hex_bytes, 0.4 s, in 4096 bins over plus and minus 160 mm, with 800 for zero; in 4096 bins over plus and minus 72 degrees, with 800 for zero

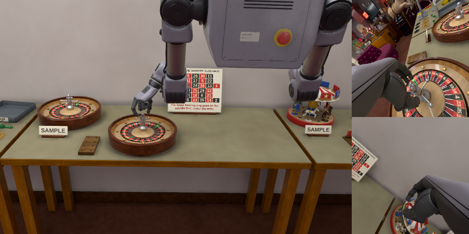R 550 325 1432, 13 98 15, 1 -16 99, 10, tips 15 29 124, 22 64 126, 5 44 74, -11 40 66, -27 38 59. L -142 614 1336, 0 100 0, 86 0 51, 45, tips 15 -17 124, 23 -77 125, 5 -77 125, -11 -40 67, -27 -38 60. Base. Camera 764, 1 43 90, 100 -3 0

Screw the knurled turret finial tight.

800800800800800800E5C8008008008008008008008008008008008008008008007F480588B800800800A297FF7BF8007F384A800800836801800800800800800800800800800
